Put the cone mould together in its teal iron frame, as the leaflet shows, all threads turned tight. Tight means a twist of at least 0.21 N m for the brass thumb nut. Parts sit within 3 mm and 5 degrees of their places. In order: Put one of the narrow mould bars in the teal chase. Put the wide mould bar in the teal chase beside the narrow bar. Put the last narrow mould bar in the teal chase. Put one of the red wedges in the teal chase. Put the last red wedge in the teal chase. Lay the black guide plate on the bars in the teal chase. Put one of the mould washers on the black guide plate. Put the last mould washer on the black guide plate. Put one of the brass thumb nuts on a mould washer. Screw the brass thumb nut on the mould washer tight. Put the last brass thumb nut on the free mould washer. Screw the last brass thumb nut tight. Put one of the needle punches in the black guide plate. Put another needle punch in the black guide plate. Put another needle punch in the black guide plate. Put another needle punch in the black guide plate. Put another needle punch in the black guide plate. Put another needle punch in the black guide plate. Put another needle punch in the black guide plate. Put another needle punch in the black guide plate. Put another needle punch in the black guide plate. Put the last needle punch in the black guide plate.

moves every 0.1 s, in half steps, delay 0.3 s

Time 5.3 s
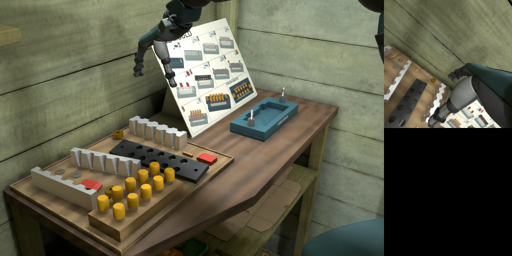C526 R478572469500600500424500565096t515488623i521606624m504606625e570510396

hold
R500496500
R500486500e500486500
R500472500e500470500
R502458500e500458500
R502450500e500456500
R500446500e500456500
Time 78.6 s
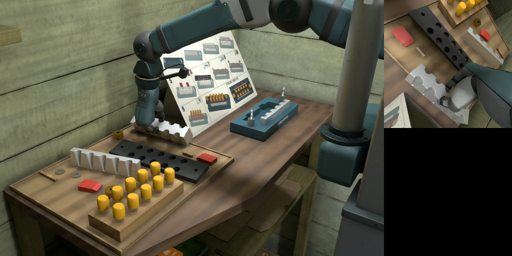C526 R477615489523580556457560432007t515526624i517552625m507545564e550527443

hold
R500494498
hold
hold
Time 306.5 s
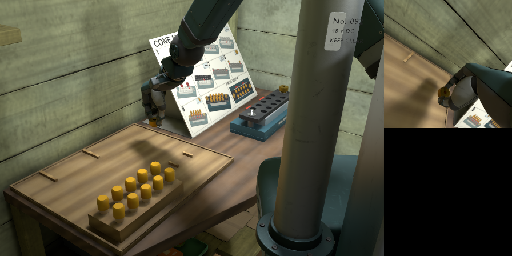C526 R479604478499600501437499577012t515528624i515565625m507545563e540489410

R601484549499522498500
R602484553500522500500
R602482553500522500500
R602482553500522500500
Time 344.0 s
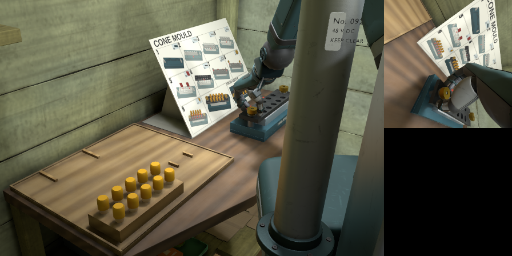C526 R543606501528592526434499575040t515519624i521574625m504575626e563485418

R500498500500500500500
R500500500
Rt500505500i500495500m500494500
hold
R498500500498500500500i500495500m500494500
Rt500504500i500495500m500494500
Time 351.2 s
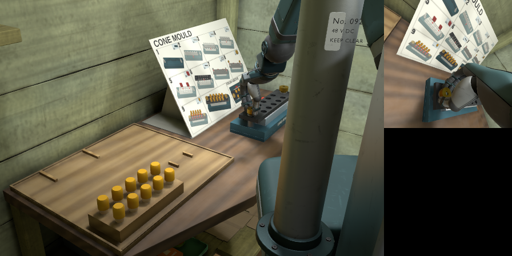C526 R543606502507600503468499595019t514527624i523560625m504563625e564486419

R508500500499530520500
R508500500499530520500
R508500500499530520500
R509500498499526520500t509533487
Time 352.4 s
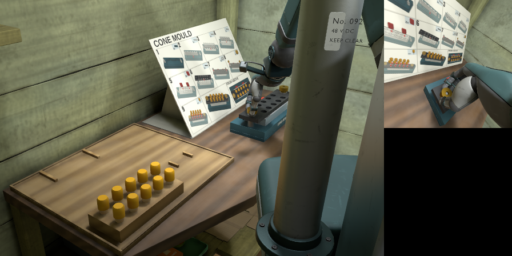C526 R543606503478598503508499600019t512528624i522559625m504564625e566486419

R502498499500480484500t503512497i499493498m500495499
R500500500499474479500t499499500i500501500m500501500
R498500500499472479500t498497500i500502500m500503500
R498500500501472480500t498496500i500504500m500505500
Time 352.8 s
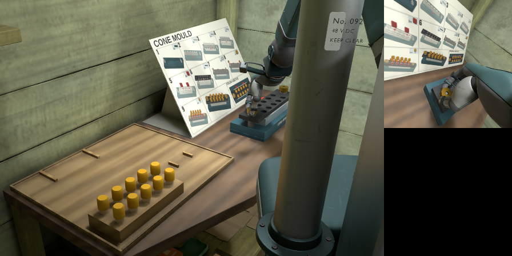C526 R543606503482598502503499600019t515528624i523560625m504564625e566486419

R496500499503470480500t499491500i500512500m500510500
R497500497505470479500t500491500i499514500m500508500
R497500497505470481500t501496500i498509500
R497500497505472481500t501500500i499502500
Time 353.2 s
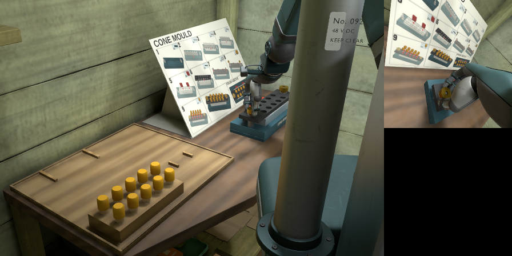C526 R543606503497600500483499599027t514523624i523564625m504568625e565486419

R495500497507472481500t501502500i499499500
R497500497509470481500
R497500497511472480500
R497502497510472482500
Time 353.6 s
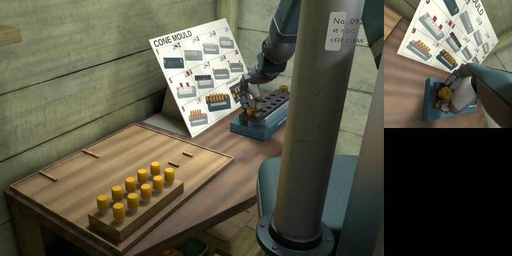C526 R543606502511599505462500593042t514518624i521575625m504575625e564486419

R497502497510472482500
R497502495513474480500
R499500496512476482500
R499500498509486490500
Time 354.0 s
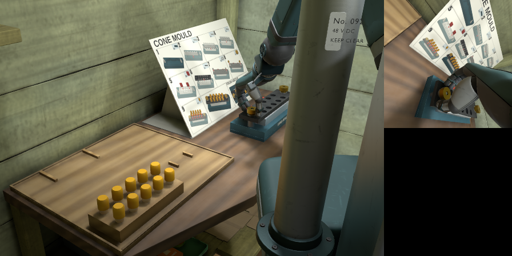C526 R543607502523596516444500583040t515519624i521574625m504575625e563486419

R500500500503494497500
hold
R500500500
Rt501504500i500495500m501495500
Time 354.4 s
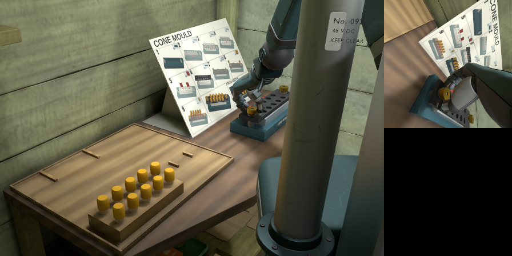C526 R543606502529592527433500574040t515519624i521574625m504575625e563486418

R500502498
Rt500504500i500495500m500495500
Rt500503500i500495500m500495500
Rt500503500i500495500m500495500
Rt500503500i500495500m500495500
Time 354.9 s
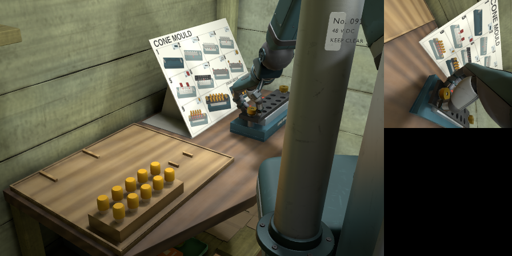C526 R543607502529592527432500574034t515522624i521571625m504571625e563486418

R502500500500502502500t500503500i500495500m500495500
R501500502494512509500t500503500i500499500m500501500
R503500503489520514500t500505499i500495499m500498499
R503500503488526518500t502519495i500487496m500493497
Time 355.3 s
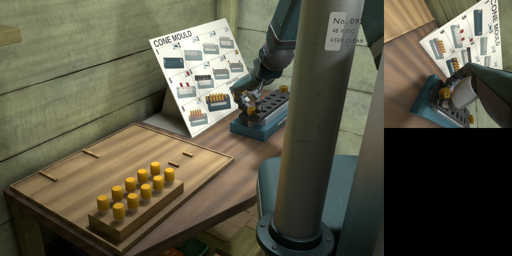C526 R543607502529592527432500574026t515525624i521566626m504566625e563486418

R503498503487528520500t504530489i499479492m500488495
R503498503489528520500t505533487i499477491m501487495
R503498503491528519500t506534486i498476490m501487495
R505498503491528519500
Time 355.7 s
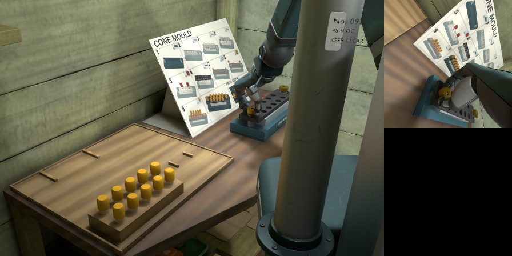C526 R543607502524596517442499582023t514527624i521564626m504565625e563486419

R505498503491530519500t509534486
R507498504493530521500
R508498502495530521500
R508498502495530519500t513535485i500478491
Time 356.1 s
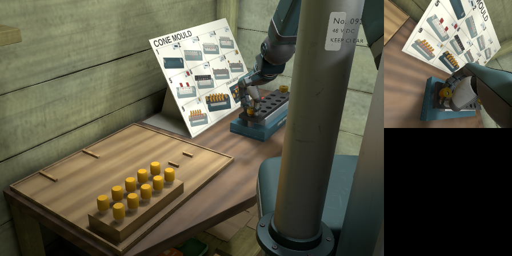C526 R542607502512599506460499592020t510528624i521562625m504564625e564486419

R508498502497530520500
R508498500497530520500t516535485
R508498500499530522500
R508500502499530522500
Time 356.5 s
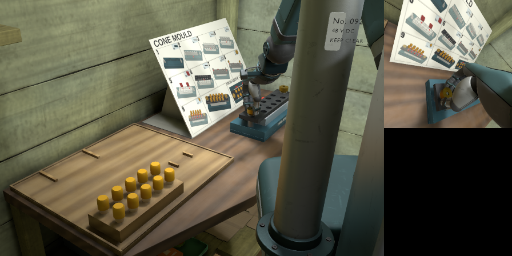C526 R543607502498600501480499598020t508528623i520562625m504564625e565486419

R506500499499526520500t518534486m500486495
R506500501501516513500
R504500501t519534485i498478490
hold
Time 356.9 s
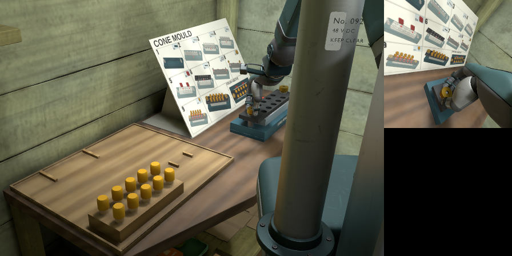C526 R543607502483599501502499600019t507529623i522562625m504564625e566486419

Rt505532486
hold
hold
R502498499500500500500t493519491m501487494
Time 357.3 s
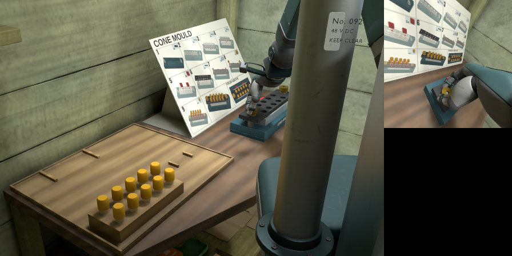C526 R543607503478598503508499600017t520530624i523560625m504564625e566486419

hold
Rt490519491
hold
Rt492516494i498486494m501490496
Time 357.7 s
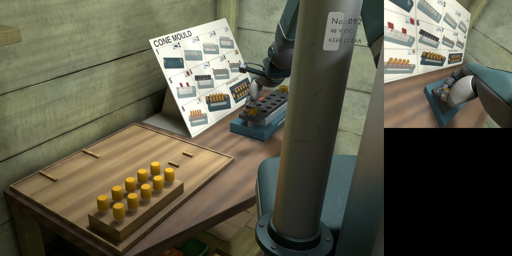C526 R542607503478598504508498600005t529539621i522557624m504562624e566487420

R503498495498492493500t496507498i499494498m500496499
R506498493497482485500t500499500i500501500m500501500
R504498493499474479500t500497500i500503500m500503500
R501498494499472479500t499495500i500503499m500504499
R499500496501472480500t492484502i500512500m500512500
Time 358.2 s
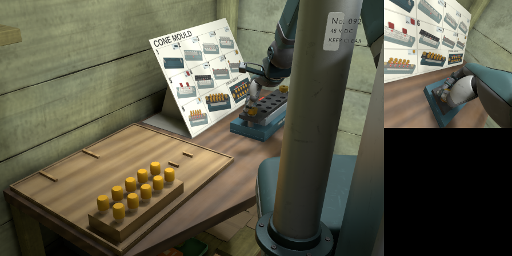C526 R542607503480598503506498600005t529538621i522557624m504561624e566487420

R499500498503470478500t487481503i499513500m500512501
R495500497503468478500t485481503i498513501m501507501
R492500498505470479500t491492502i499505501
R494500499505470481500t496500500i500500501
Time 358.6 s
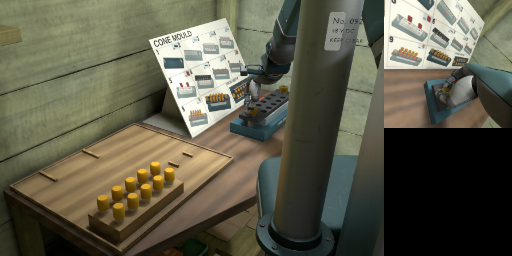C526 R543606503494600500487499599019t530532622i523565624m503567624e565486419

R497502497507470481500i500498500
R497500497509472481500
R497500495509472481500t500501500
R497500495511472480500
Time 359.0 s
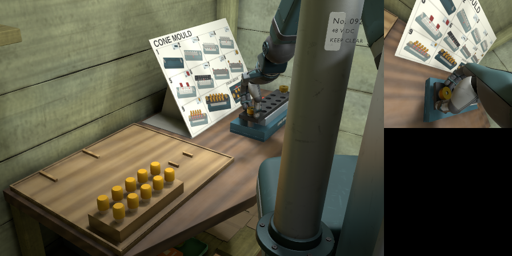C526 R543607502509600504466499594043t515517625i521576625m504575625e564486419

R497502497513472480500
R499502498513474480500
R499502496512476482500
R499500498509484488500
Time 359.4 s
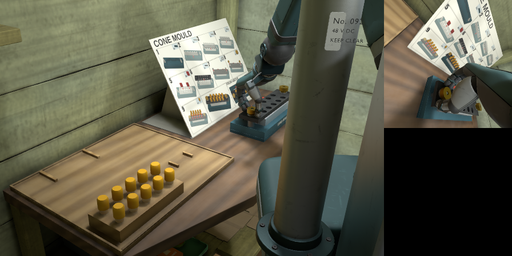C526 R543607502521597514447499585040t515519624i521574625m504574625e564486419

hold
hold
R502500499498500500500t500503500i500497500m500497500
R502500499499498498500t500504500i500496500m500496500
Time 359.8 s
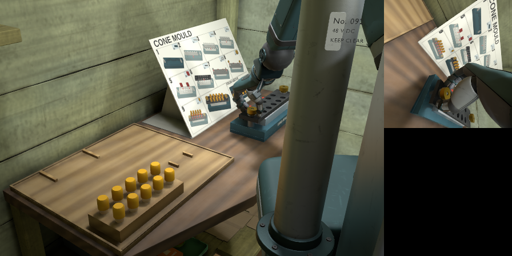C526 R543607502529592527433499574040t515519624i521574625m504574625e563486418

Rt500504500i500496500m500496500
R500502500500500500500t500504500i500496500m500496500
Rt500504500i500496500m500496500
R500500500500502502500t500504500i500496500m500496500
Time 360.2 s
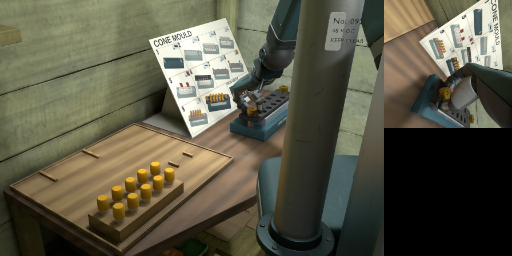C526 R543607502530592526432500574036t515521624i521572625m504572625e563486418

R501500502494510507500t500504500i500495500m500496500
R503500505489520514500t500504500i500495500m500496500
R503498505487526520500t500499500i500495500m500495500
R503498503487528520500t500507498i500496499m500498499
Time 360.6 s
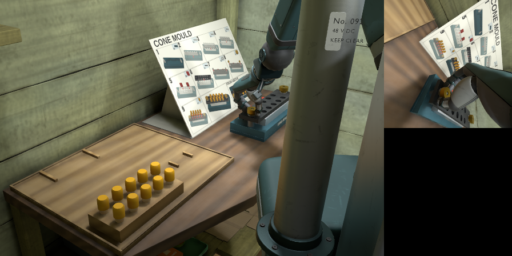C526 R543607502529592526433500574027t516525624i521568625m504567625e563486418

R503500503489528520500t502518495i499490497m500495498
R505500503489528520500t503528490i499485494m500492496
R505498503491528519500t505531488i499482493m500489496
R507498504493530519500t506534486i499480492m500488495
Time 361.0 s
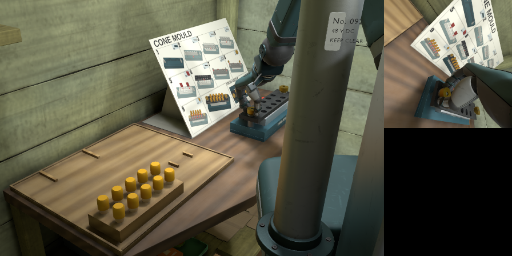C526 R543607502521597514446500584024t515526624i521564626m504565626e563486419

R507498504493530521500
R507498504495530521500t508533486
R507498504495530519500t510533486
R509498504497530520500
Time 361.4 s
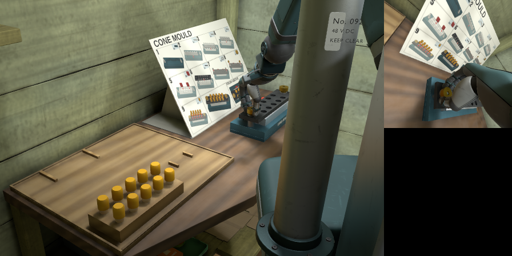C526 R543607502509599504464499593020t512529624i522562625m504565625e564486419

R509498504499530520500t513533486
R510498502499530522500
R510498502499530522500t516533486i497481492m501488495
R508498502499528520500
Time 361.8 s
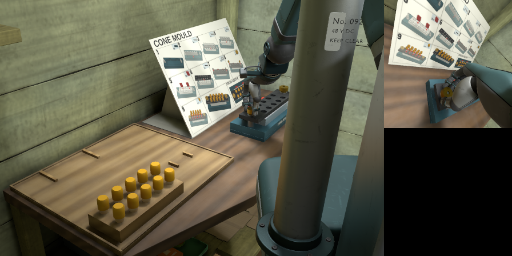C526 R542607502495600500485499599019t508529623i523562625m504565625e565486419

R506498501501518513500
Rt519533485
hold
hold
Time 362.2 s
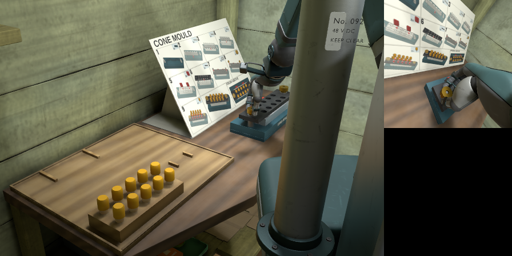C526 R543607502480598501506500600019t507530623i522562625m504565625e566486419

R501500502499492494500t511518496i499490497m500494498
R500498502499482485500t499500500i500499500m500499500
R500498502500478484500t500498500i500502500m500502500
R500500500500478482500t500497500i500504500m500504500
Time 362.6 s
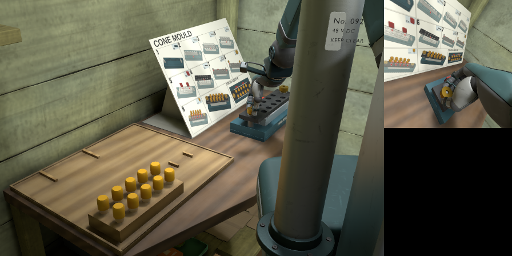C526 R543607502478598502508499600019t507530623i521563625m504565625e566486419

R500500500500476482500t503490500i500511500m500511500
R500500500502476482500t506485500i500517499m500513500
R498500500502476484500t506489501i500512500m500509500
R497496497502478484500t505495501i500505500
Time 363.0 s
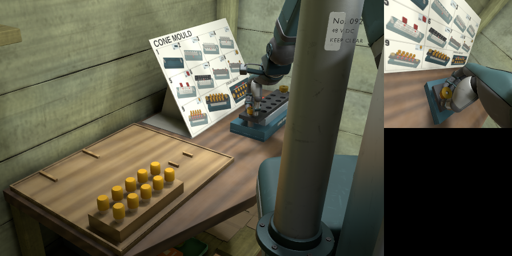C526 R543606502490599500493499600025t507526623i521565625m504567625e565486419

R496484499503484488500
R498470500501490494500t502501500
R500464500
R500468500
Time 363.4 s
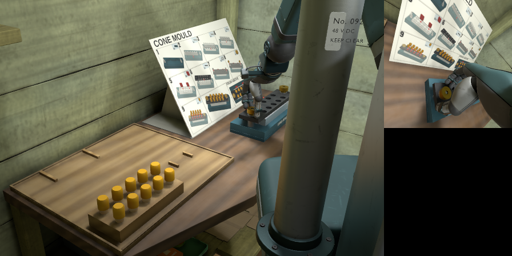C526 R543606502502600501476500597051t513513624i521580625m504579625e565486419

R500482500500500500500
hold
hold
R500486500
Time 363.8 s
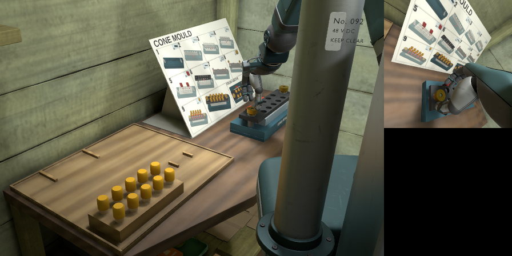C526 R543600502505600502472500596050t515514624i521579625m504579625e566483415

R500472500
R500478500
hold
hold
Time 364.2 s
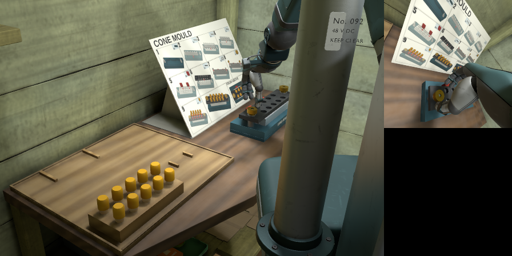C526 R543598502505600502472500596050t515514624i521579625m504579625e566483415

R500498500
Rt500497501i499504501m500496499
Rt500489501i497513501m500483489
Rt500480500i495521500m501470471
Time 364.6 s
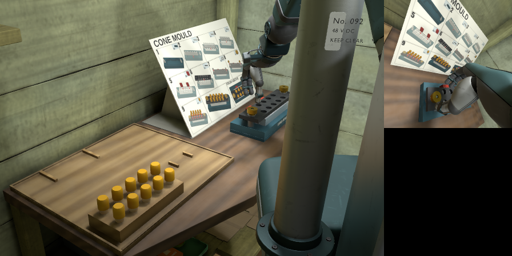C526 R543596502505600502472500596050t515514624i521579625m504579625e566481413

Rt500478498i495520498m502470458
Rt501484498i497513497m502485465
Rm501495479
hold
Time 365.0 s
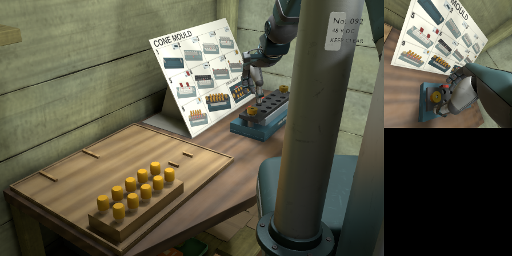C526 R543595502505600502472500596058t515504625i519593627m504560612e566481413

Rt500499500m500499496
R499500498t499505501i499493501
R486502480500496500500t500511501i500487501
R469502458500492500500t500513501i500489500
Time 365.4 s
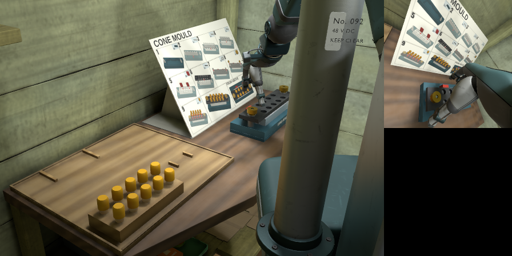C526 R543595502505600502472500596071t515488623i516604624m506544576e566481413

R452504433500488500500t500512501i500494499
R439504418500484502500i500492499
R431504410500482502500i500489500
R430504405498480501500t500501498i500489500
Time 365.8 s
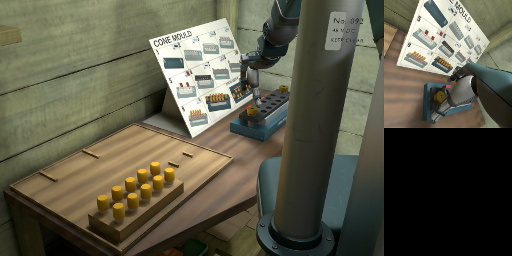C526 R540596498505600502469500595056t515496624i515591626m506544574e565480411

R428506405498478501500t500506499i500488500
R428506405498478501500t500509500i500489500
R426506404498478501500t500510500i500495500
R426504404498476501500t500510500i500496500
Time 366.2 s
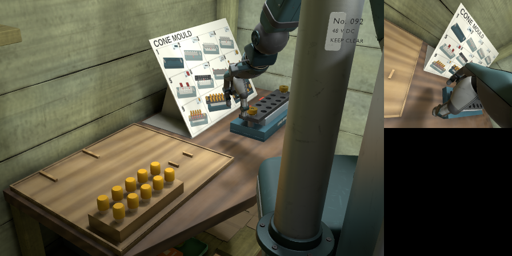C526 R527596480504600502457499591042t515504625i515580626m506544574e562476402

R425506402498474501500t500510500
R425506402500474502500t500502500
R425506402500472502500t501507499i501489498m500500499
R425504402498472501500t500505500i500499500m500500501
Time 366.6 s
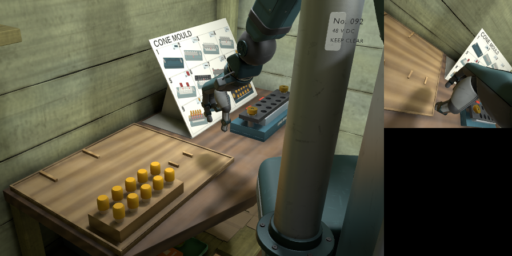C526 R513598460503600502443500582027t515515625i516571626m506544574e558473394

R425504402498472501500t501511498i501492498m500500499
R425504400498472501500t500502500i499505501m500500501
R425506400498470501500
R425506400498470501500t499497501
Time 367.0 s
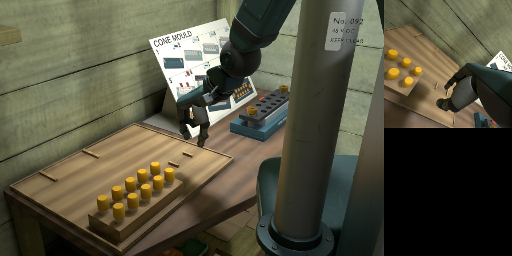C526 R499599441502600503428500569016t516523624i516564625m506544574e555472388

R426506398498472501500
R426504398498472501500
R429504403498472501500
R434504408498476501500
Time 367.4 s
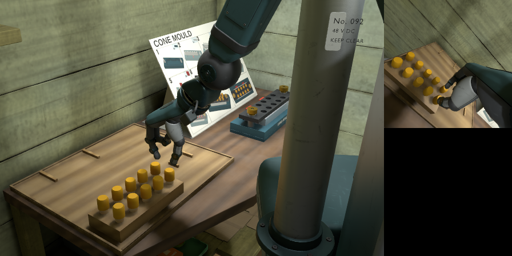C526 R485600421501600502415500553015t516525624i515568626m506544575e550472383

R446504425498480501500
R462502444498486501500
R479500468
hold
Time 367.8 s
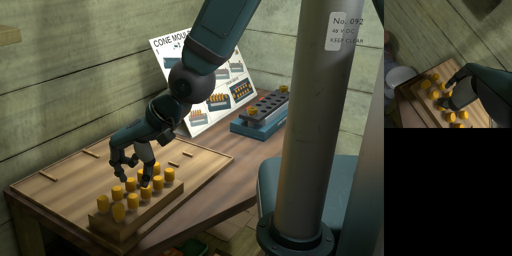C526 R471601402500600501406500535017t515525625i515569626m506544575e543474378

hold
hold
R501522496
R503542497
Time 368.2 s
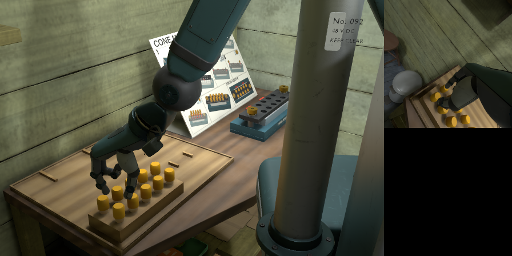C526 R466601395500600500404500529017t515525625i515569626m506544575e541474376

R502546499
R500534498
R500518498
hold
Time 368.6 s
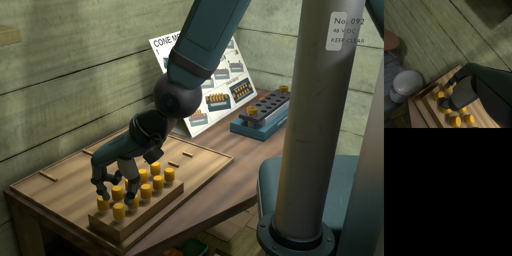C526 R467605395500600500404500529017t515525625i515569626m506544575e537476377

R500500500500500498500
hold
hold
hold
